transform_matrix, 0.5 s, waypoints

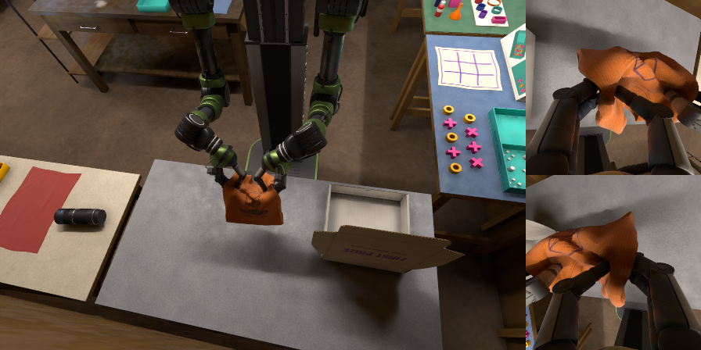R 538 -62 1068, 41 25 -88, 0 -96 -28, 5, tips 0 -10 142, 12 11 145, -12 12 145. L 539 52 1068, 41 -25 -88, 0 -96 27, 3, tips 0 9 142, 12 -11 145, -12 -11 145. Base. Camera 940 176 1943, -45 -15 -88, -15 98 -9
right matrix: 0.913 -0.002 0.407 0.538 -0.115 -0.961 0.252 -0.062 0.391 -0.277 -0.878 1.068; gripper: 0.005; thumb: 0.000 -0.010 0.142; index: 0.012 0.011 0.145; middle: -0.012 0.012 0.145
left matrix: 0.913 -0.001 0.408 0.539 0.109 -0.963 -0.246 0.052 0.393 0.269 -0.879 1.068; gripper: 0.003; thumb: 0.000 0.009 0.142; index: 0.012 -0.011 0.145; middle: -0.012 -0.011 0.145
base: 0.000 0.000 0.000

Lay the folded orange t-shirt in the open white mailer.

right matrix: 0.913 -0.003 0.408 0.538 -0.115 -0.961 0.251 -0.060 0.391 -0.276 -0.878 1.068; gripper: 0.000; thumb: 0.000 0.010 0.131; index: 0.012 -0.006 0.137; middle: -0.012 -0.006 0.137
left matrix: 0.913 -0.001 0.408 0.539 0.110 -0.963 -0.248 0.054 0.393 0.271 -0.879 1.068; gripper: 0.000; thumb: 0.000 -0.010 0.132; index: 0.012 0.006 0.138; middle: -0.012 0.005 0.137
base: 0.000 0.150 0.000
